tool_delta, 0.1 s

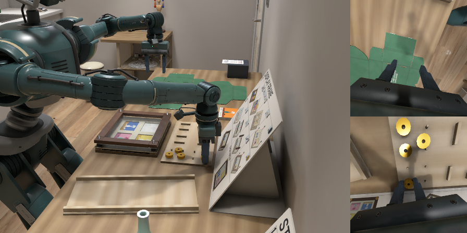R 94 565 982, 0 100 0, 2 0 100, 24. L -83 433 1494, 0 100 0, -99 0 17, 60. Base. Camera 588, 0 40 92, 100 0 0

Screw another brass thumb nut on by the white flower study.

R500500489500500500488 L500500500500500500472 B500500500
